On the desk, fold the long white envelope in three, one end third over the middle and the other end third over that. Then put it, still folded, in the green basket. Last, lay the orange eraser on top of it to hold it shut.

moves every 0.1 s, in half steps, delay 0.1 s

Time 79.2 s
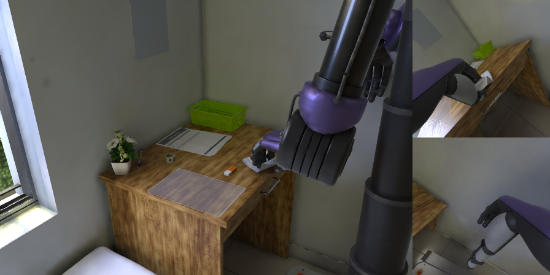C524 R638609567500600500552500586118t516479714i537623719m507623719r478624713l452628691e739555506 L565673553483594531550535421016t534418712i537377719m507374720r478376713l452372691e553574395

L488502508494500495500t499467480
L484498511485500490500t497467479
L482494516477498484500t497467479
L478492519472498481500t497467479
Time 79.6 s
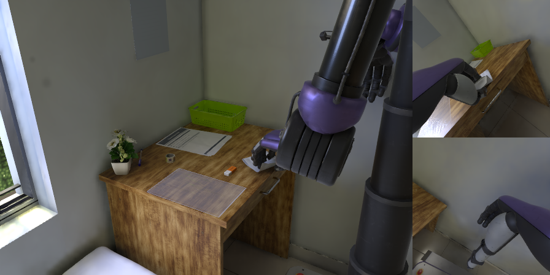C524 R638609567500600500552500586118t516479714i537623719m507623719r478624713l452628691e739555506 L566673552485595527551531419012t535412709i537376720m507371720r478376713l452372691e552574396

L480492518469500478500t502476484
L493490510466502477500t505499501e439476578
L493492510464502477500t505504504e442474588
L491494513464502477500t505507506e452472593
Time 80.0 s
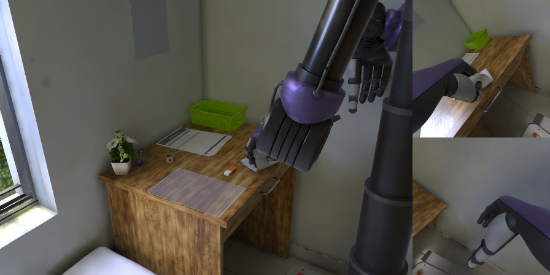C524 R638610568500600500551500586118t516479714i537623719m507623719r478624713l452628691e739555507 L563670555498600507554507416000t531385693i537372720m508377718r478376713l452372691e544571406

L492496515464502477500e462470597
L493496512464502477500e469468601
L495498510464500477500
L495500510467500478500
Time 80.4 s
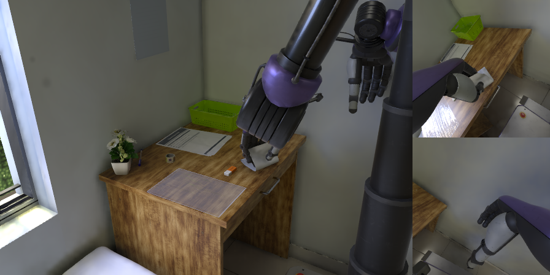C524 R638610568500600500551500586118t516479714i537623719m507623719r478624713l452628691e739555507 L561667557513598484553479418000t535391698i537375720m507377719r478376713l452372691e537566423

L496502509470502482500
L498502507475502484500
L501504502483500490500
L505506496491500496500
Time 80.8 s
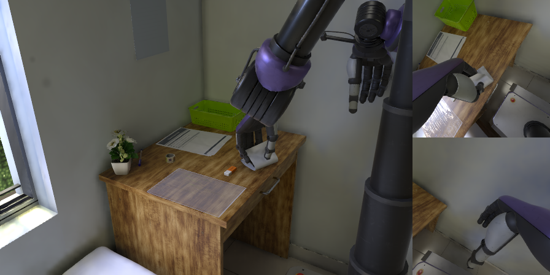C524 R638609568500600500551500586118t516479714i537623719m507623719r478624713l452628691e739555506 L560665559526590464548456424000t535392698i537376719m507377719r478376713l452372691e535560440

hold
hold
hold
L504506493498502499500t496526515
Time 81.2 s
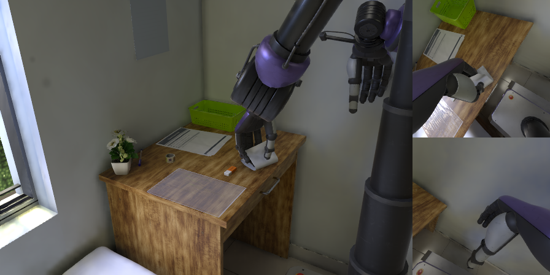C524 R638609568500600500551500586118t516479714i537623719m507623719r478624713l452628691e739555506 L560665559527588462548453426000t535392698i537376720m507377719r478376713l452372691e536560442

Lt497532516
Lt497529512
Lt496530508
Lt493538508
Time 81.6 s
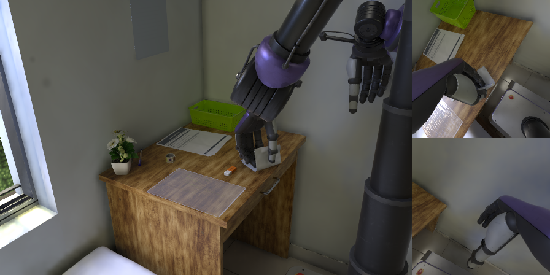C524 R638609568500600500551500586118t516479714i537623719m507623719r478624713l452628691e739555506 L560666559527588462548453426016t532421713i537379719m507378719r478376713l452372691e536560442

Lt493538507
Lt493539503
Lt493539500
Lt494538497
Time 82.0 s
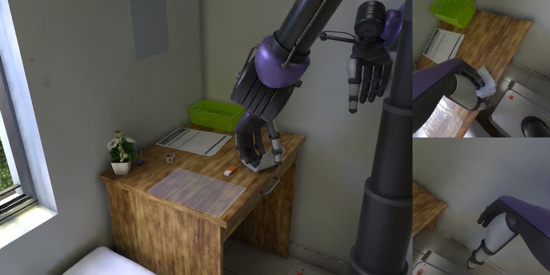C524 R638609568500600500552500586118t516479714i537623719m507623719r478624713l452628691e739555506 L560666559527588462548453426060t524465722i537379719m507378719r478376713l452372691e536560442

Lt495530496
Lt496524495
Lt497518496
Lt498514496
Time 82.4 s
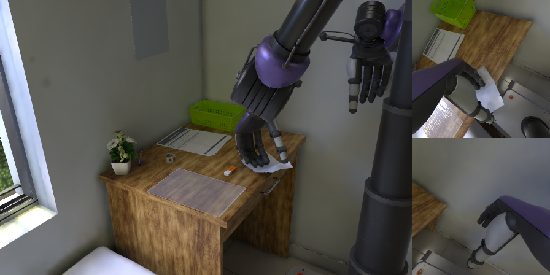C524 R638609568500600500552500586118t516479714i537623719m507623719r478624713l452628691e739555506 L560666559527588462548453426103t517508718i537379719m507378719r478376713l452372691e536560442

hold
hold
hold
hold
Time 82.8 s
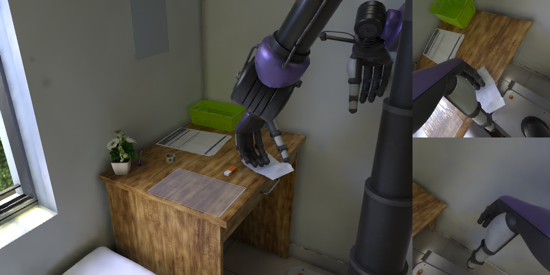C524 R638609568500600500552500586118t516479714i537623719m507623719r478624713l452628691e739555506 L560666559527588462548453426117t515521714i537379719m507378719r478376713l452372691e536560442

L509506489507500504500
L513510482518500511500
L518510476525502516500
L519512474528502519500e501520431
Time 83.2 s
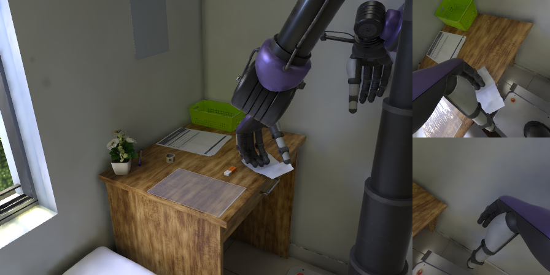C524 R638610568500600500551500586118t516479714i537623719m507623719r478624713l452628691e739555506 L560666558523592468550461423116t515521714i536379719m507378719r478376713l452372691e536562436

L519516474528500519500e504520428
L519518474530500518500
L517520472528502519500
L517520474528502517500
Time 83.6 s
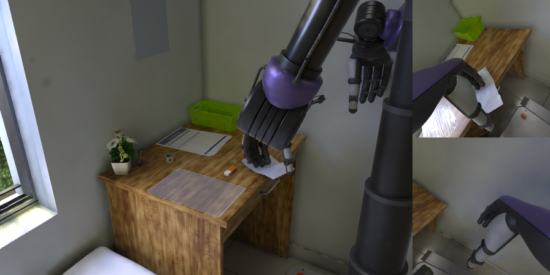C524 R638610568500600500552500586118t516479714i537623719m507623719r478624713l452628691e739555506 L562668556508599492554489417118t515522714i537378719m507377719r478376713l452372691e538568417

L517520478525502516500
L513514482520500513500
L508498485516500512500e507502475
L504480491515502510500
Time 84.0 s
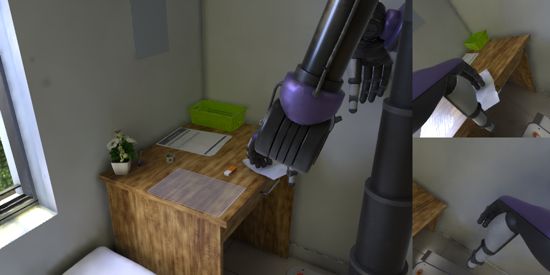C524 R638610568500600500552500586118t516479714i537623719m507623719r478624713l452628691e739555506 L563671553495599513553514416119t515522714i537377720m507376719r478376713l452372691e546572402

L496468499517502510500
L492466502518500511500
L493468504518500511500
L495474504515500510500
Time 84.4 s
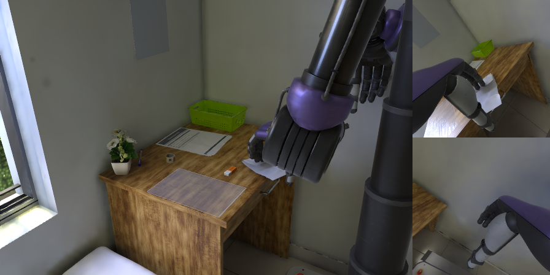C524 R638610568500600500552500586118t516479714i537623719m507623719r478624713l452628691e739555506 L562665553486595526551530419118t515522714i537377719m507377719r478376713l452372691e547572395

L496486501
L498494501502500501500
L501498502
hold
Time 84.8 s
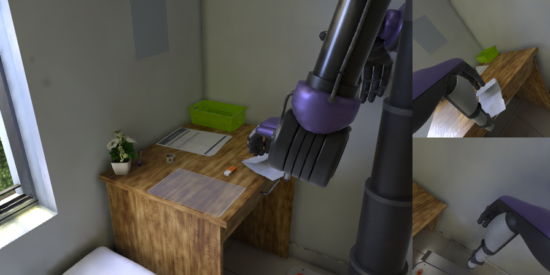C524 R638609568500600500552500586118t516479714i537623719m507623719r478624713l452628691e739555506 L561661554482593533549538421118t515522714i537377719m507377719r478376713l452372691e549572392

hold
Li500493500m500493500r500493500l500493500
Li500487501m500490500r501487501l504494500
Li500487501m500489500r501487501
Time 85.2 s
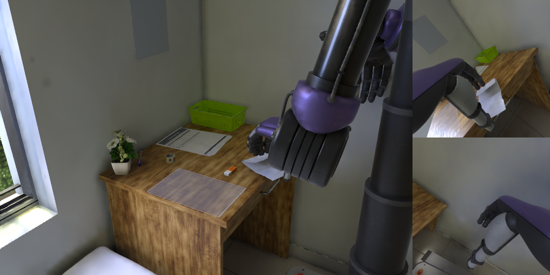C524 R638609568500600500552500586118t516479714i537623719m507623719r478624713l452628691e739555506 L561661555482593533549538421120t515522714i537375720m507375719r478375713l452371691e549573392

Li500487500m500489500r500487500l502497500
Li500489499m500489500r499488500l500497501
Li500489499m500489500r499489499
Li500492499m500490499r500492499l500497501
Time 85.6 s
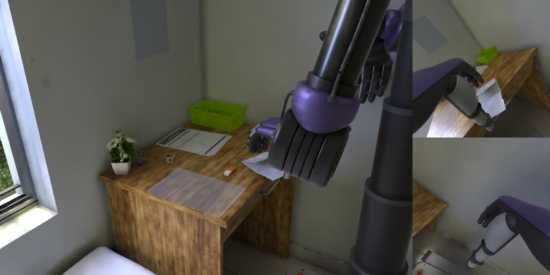C524 R638610568500600500551500586118t516479714i537623719m507623719r478624713l452628691e739555506 L561661555482593533549538421136t515521714i537358720m507360720r479357713l455364691e549573392

Li500496500m500493500l499496500
Lr500498500l499495500
Ll499495500
Ll499496500
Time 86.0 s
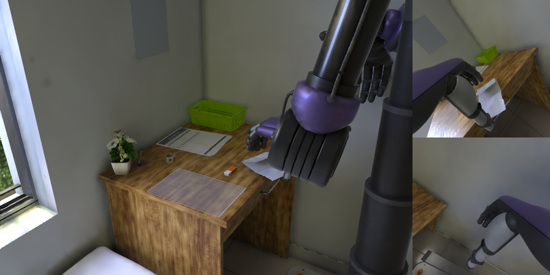C524 R638610568500600500551500586118t516479714i537623719m507623719r478624713l452628691e739555506 L561661555482593533549538421145t515521714i537350719m507350719r478349713l455359692e549573392

Ll499496500
Lt500501500l499496500
Lt498516493l500496500
Lt498517493l500496500
Ll499495499
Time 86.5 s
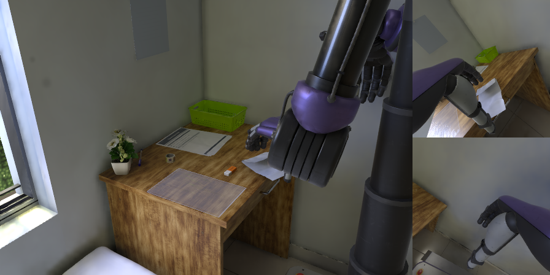C524 R638610568500600500551500586118t516479714i537623719m507623719r478624713l452628691e739555506 L561661555482593533549538421154t514531710i537350720m507350719r478349713l453351692e549573392

Ll499495499
hold
hold
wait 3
L497500505493502496500
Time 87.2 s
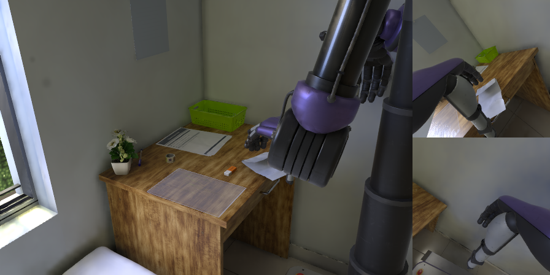C524 R638610568500600500552500586118t516479714i537623719m507623719r478624713l452628691e739555506 L561661555482593533549538421162t513539707i537350720m507350719r478349713l452346691e549573392

L491502513487502491500e462488540
L484504523480504489500
L486508523477504486500
L491510519482504489500
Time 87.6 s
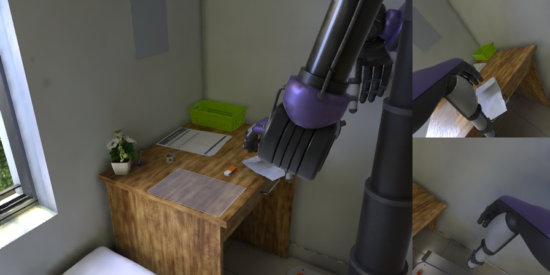C524 R638609568500600500551500586118t516479714i537623719m507623719r478624713l452628691e739555506 L559663557487596525549528418162t513538707i537350720m507350719r478349713l452346691e544571398

L495514512490502493500
L497520503495500497500
L500522500
L502522499500500500500
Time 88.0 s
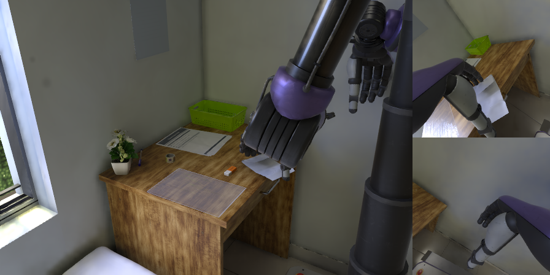C524 R638610568500600500551500586118t516479714i537623719m507623719r478624713l452628691e739555506 L558667559494599514549515414162t513538707i537350720m507350719r478349713l452346691e540569406

L502522499
L500520500500500500500e491496519
L499518498
L499508498500500500500
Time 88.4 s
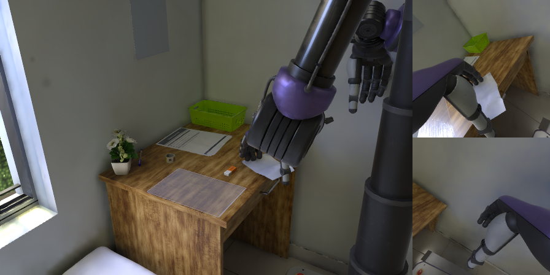C524 R638610568500600500552500586118t516479714i537623719m507623719r478624713l452628691e739555506 L558672560495599514549514414162t513539707i537350720m507350719r478349713l452346691e541570407

L502508493500500500500
L504512484505500503500
L505518474512500507500
L507522467518500511500
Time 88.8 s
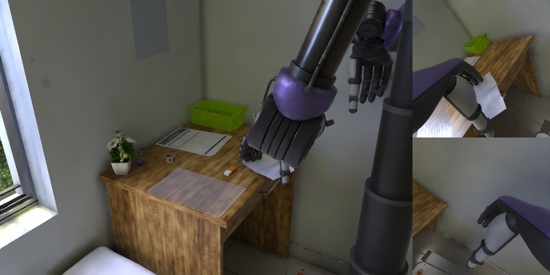C524 R638610568500600500552500586118t516479714i537623719m507623719r478624713l452628691e739555506 L558672559493598516549518415162t513539707i537350720m507349719r478349713l452346691e542570406

L508524464522500512500
L509524466524498512500
L507526467525498514500e534508473
L508526469523498514500
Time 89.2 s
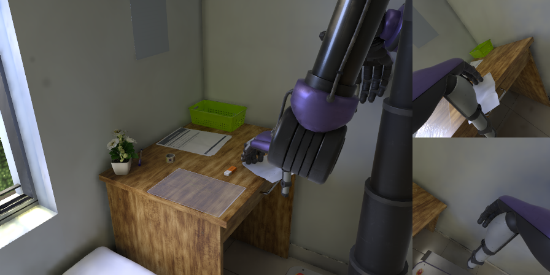C524 R638609568500600500552500586118t516479714i537623719m507623719r478624713l452628691e739555506 L558676554484593532546536419163t513539707i537350720m507348719r478349713l452346691e550573394

L508524471520500513500
L507520481518500511500
L504518493515500508500
L502510499507500504500
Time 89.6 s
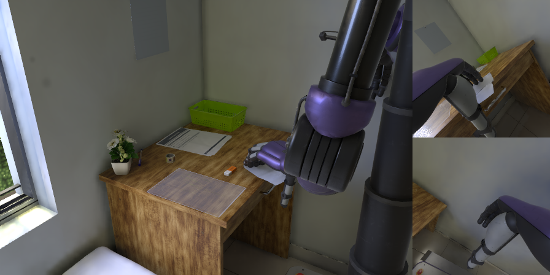C524 R638609568500600500552500586118t516479714i537623719m507623719r478624713l452628691e739555506 L559679550475584549541555427163t513539707i537350720m507348719r478349713l452346691e556574390

hold
hold
hold
Lt502484507
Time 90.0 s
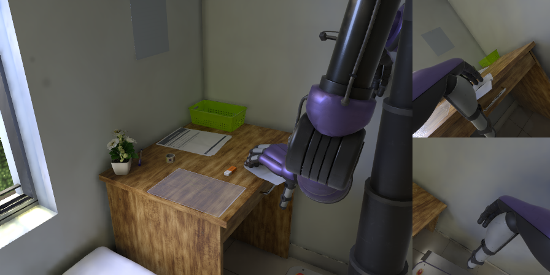C524 R638609568500600500551500586118t516479714i537623719m507623719r478624713l452628691e739555506 L559680550473581552540559430163t513539707i537350720m507349719r478349713l452346691e557574392

Lt504479508
Lt504480507
Lt503484504
Lt503483503
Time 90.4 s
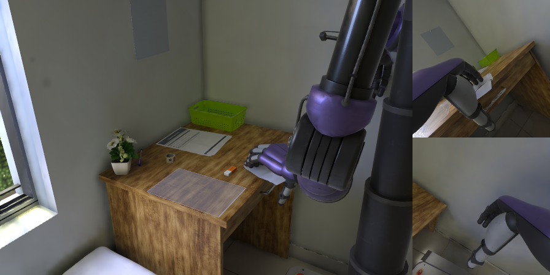C524 R638610568500600500551500586118t516479714i537623719m507623719r478624713l452628691e739555506 L559680550473581552540558429143t517519715i537350720m507348719r478349713l452346691e557574392

Lt502486502
Lt502491501
hold
hold
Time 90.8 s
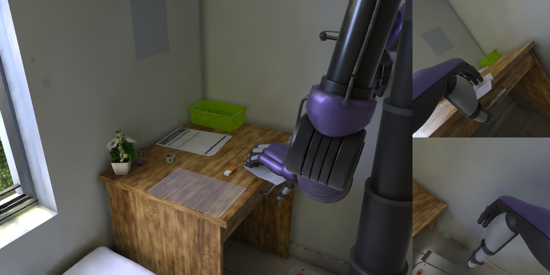C524 R638610568500600500551500586118t516479714i537623719m507623719r478624713l452628691e739555506 L559680550473581552540558429125t520501717i537350720m507348719r478349713l452346691e557574392

hold
L499496498488498495500
L498490499478498490500
L498484501473500485500e496500487
L497482503472500483500e491498496
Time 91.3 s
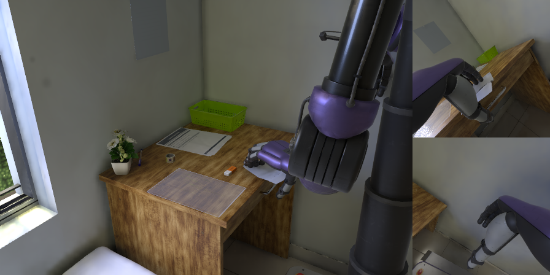C524 R638609568500600500552500586118t516479714i537623719m507623719r478624713l452628691e739555506 L559679550477587543543549424126t520501717i537349719m507347719r478349713l452346691e557574390

L497482505472500483500
L495482506472500483500
L497484505472500483500
L498486507474500483500
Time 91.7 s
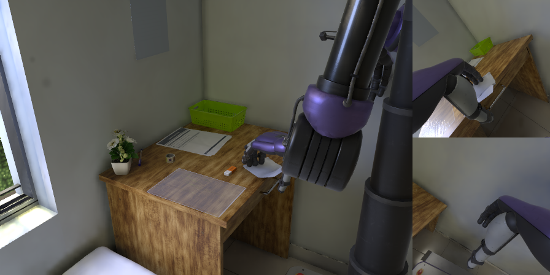C524 R638610568500600500551500586118t516479714i537623719m507623719r478624713l452628691e739555506 L558674550487596525548528417125t520501717i537350720m507349719r478349713l452346691e554574390

L496490509477500484500
L494492514480500487500
L492494521480502489500
L489494528480502487500
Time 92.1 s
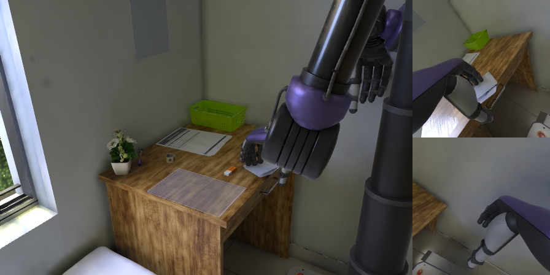C524 R638609568500600500551500586118t516479714i537623719m507623719r478624713l452628691e739555506 L558671552496599510550511414123t520501717i537351720m507351718r478349713l452346691e546572398

L488492531477500486500e450476587
L486492531477500486500
L488492529477500486500
L490494524480500487500
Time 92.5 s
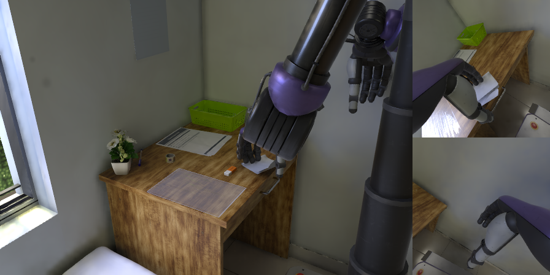C524 R638609568500600500551500586118t516479714i537623719m507623719r478624713l452628691e739555506 L556669558505600496550494414122t520501717i537352719m507352719r478349713l452346691e540569412

L494498514487502491500
hold
L501504498498500499500
hold
